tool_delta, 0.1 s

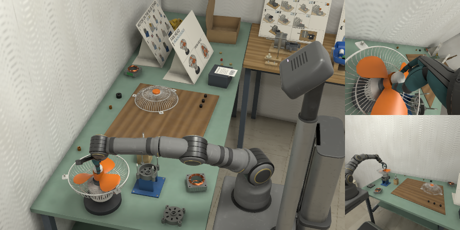R -292 1111 1194, 0 100 0, -26 0 97, 19, tips 14 17 105, 13 62 106, 5 37 54. Base. Camera 1297, -1 59 81, 100 1 0

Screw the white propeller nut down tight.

R500500501500500454506t500494500i500504500m500500502 B500500500
